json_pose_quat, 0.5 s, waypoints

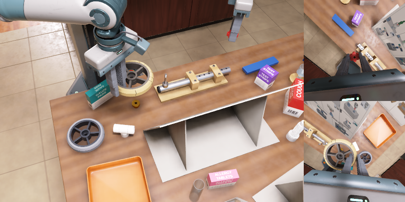R 678 -132 233, -1 0 -100, 38 -93 0, 18. L 594 340 183, 0 0 -100, 75 -67 0, 35. Camera 1137 -265 806, -53 27 -80, 46 89 0
{"right": {"position": [0.678, -0.132, 0.233], "rotation": [0.000, 0.981, 0.193, -0.006], "gripper": 0.018}, "left": {"position": [0.594, 0.340, 0.183], "rotation": [0.002, -0.913, -0.408, 0.000], "gripper": 0.035}}

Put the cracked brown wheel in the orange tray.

{"right": {"position": [0.743, -0.202, 0.258], "rotation": [0.001, 0.961, -0.278, -0.004], "gripper": 0.000}, "left": {"rotation": [0.003, -0.913, -0.408, 0.000], "gripper": 0.025}}
